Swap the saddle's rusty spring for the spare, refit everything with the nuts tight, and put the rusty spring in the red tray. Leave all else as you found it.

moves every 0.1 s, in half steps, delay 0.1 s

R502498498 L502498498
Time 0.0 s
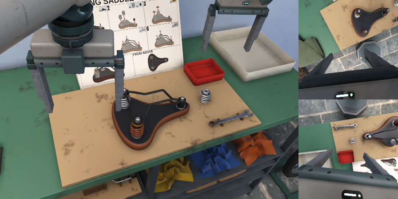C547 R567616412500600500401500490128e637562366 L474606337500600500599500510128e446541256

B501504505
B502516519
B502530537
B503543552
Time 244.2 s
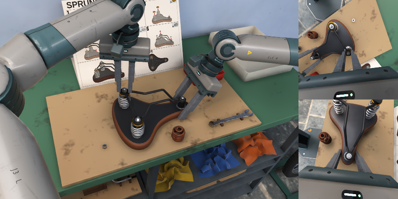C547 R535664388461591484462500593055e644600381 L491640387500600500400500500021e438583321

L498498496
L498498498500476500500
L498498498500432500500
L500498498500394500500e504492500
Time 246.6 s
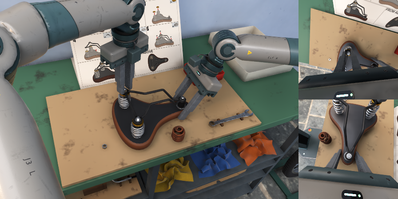C547 R535664388461591484462500593055e644600381 L491640387500600500563500577020e444562316

L498498498500366498500
L498498498500366500500e526466494
L498498498502366500500
L498498498502390500500
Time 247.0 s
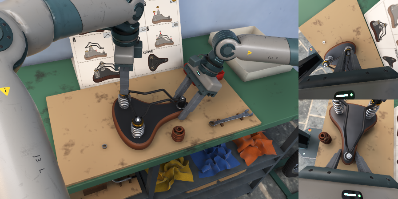C547 R535664388461591484462500593055e644600381 L491640387500600499488501599020e448556315

L500496496502432500500
hold
hold
L498498498500498500480
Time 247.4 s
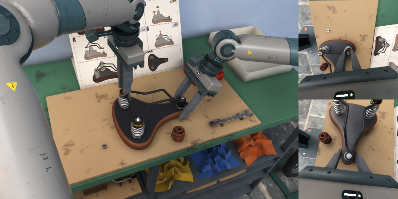C547 R535664388461591484462500593055e644600381 L491640387500600500450500587020e450552314

hold
hold
hold
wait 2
L500500496500546500500e493516508
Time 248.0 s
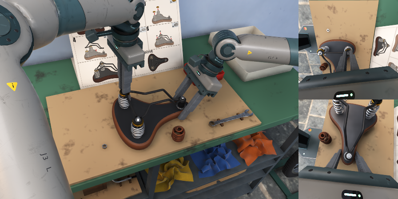C547 R535664388461591484462500593055e644600381 L491640387500600500450500586012e450552314

L500500496500592500500
L500500496500624500500e477540513
L500500498500632500500
L500500498498634500500e479542513
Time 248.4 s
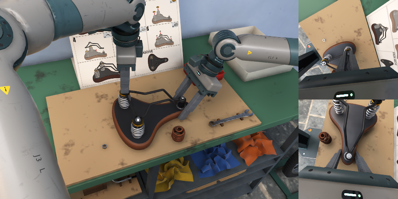C547 R535664388461591484462500593055e644600381 L491640387499600500499500600012e448555315

L498500498498636500500
L498500498498636500500e483540513
L498500496500636500500
L500500496500636500500e485538511
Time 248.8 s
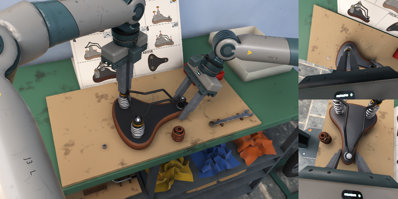C547 R535664388461591484462500593055e644600381 L491640387500600500572500570012e444561316

L500500496500636500500
L500500496498636500500e489536509
L500500496498636500500
L500500496498636500500e493534510
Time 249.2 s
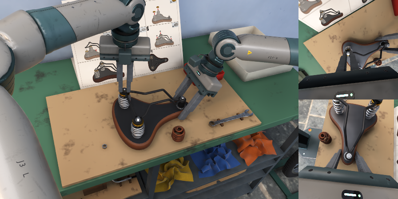C547 R535664388461591484462500593055e644600381 L491640387500600500600500496012e441567318

L500500496500636500500
L500500498500636500500e495532510
L498500498500636500500
L498500498500634500500e497528510
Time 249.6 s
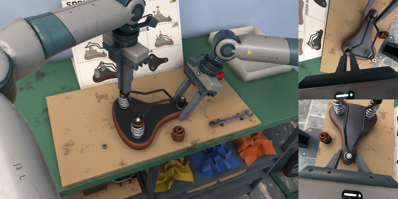C547 R535664388461591484462500593055e644600381 L491640387500600500565500424012e439572319

L498500498500634500500
L498500496500636500500
L498500496500636500500e497528510
L500500496500636500500
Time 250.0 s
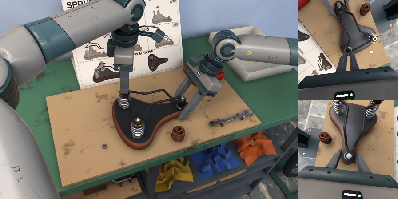C547 R535664388461591484462500593055e644600381 L491640387500600500490500400012e438577320

L500500498500636500500e501520508
L500500498500636500500
L500500498500636500500
L498500498500636500500e500520506
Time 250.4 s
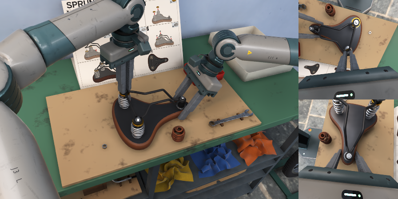C547 R535664388461591484462500593055e644600381 L491640387500600500421500438012e438580321

L498500496500636500500
L498500496500638500500
L500500496500632500500e502518506
L500500496500596500500
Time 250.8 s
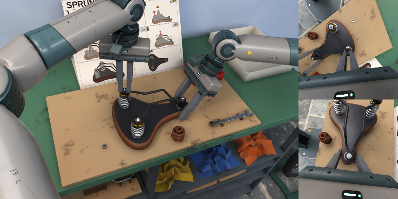C547 R535664388461591484463500593055e644600381 L491640387500600500401500512012e437584321

L500500498
L500500498500520500500
hold
hold
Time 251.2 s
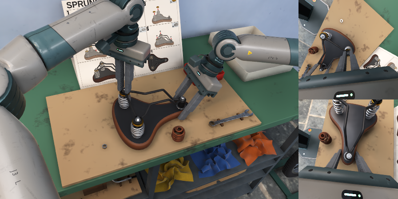C547 R535664388461591484463500593055e644600381 L491640387500600500409500542013e437585322

hold
L500500498500502500510
L500500498500502500507
hold
hold
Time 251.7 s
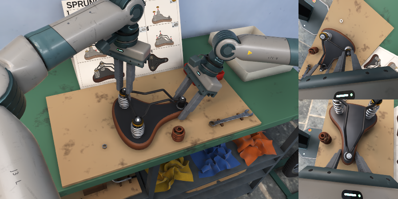C547 R535664388461591484463500593055e644600381 L491641387500600500410500543020e437585322

hold
hold
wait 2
L498488494500494500500
L495470486500486500500
